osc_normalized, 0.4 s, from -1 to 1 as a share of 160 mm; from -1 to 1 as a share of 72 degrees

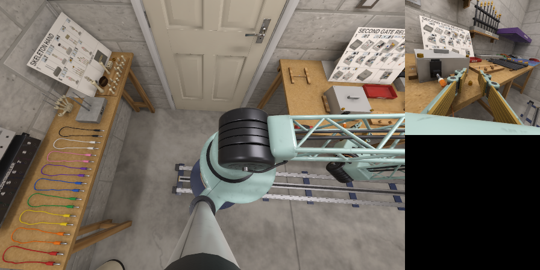R -390 -712 862, 1 -99 -10, -100 -1 1, 38. Base. Head -45 69. Camera 19 170 1627, 26 -26 -93, -71 -71 0

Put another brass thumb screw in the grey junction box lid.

[-0.001, -0.001, -0.008, -0.001, -0.003, -0.006, 0.56, 0.000, 0.000, 0.000, 0.000, 0.000]
